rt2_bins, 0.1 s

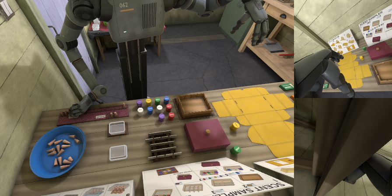R 205 -485 844, -9 -98 -18, 94 -14 31, 9, tips 16 28 123, 25 63 125, 6 43 70, -13 40 63. L 371 420 1226, 1 0 -100, -98 -17 -1, 96, tips 17 13 122, 29 -106 123, 6 -107 125, -18 -107 121. Base. Camera 796 -207 1551, -59 21 -78, 35 94 -1

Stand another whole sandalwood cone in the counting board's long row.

0 128 128 134 128 128 128 234 128 128 128 128 128 128 128 128 128 128 128 128 128 128 128 128 128 128 0 128 128 128 128 128 128 128 128 128 128 128 128 128 128 128
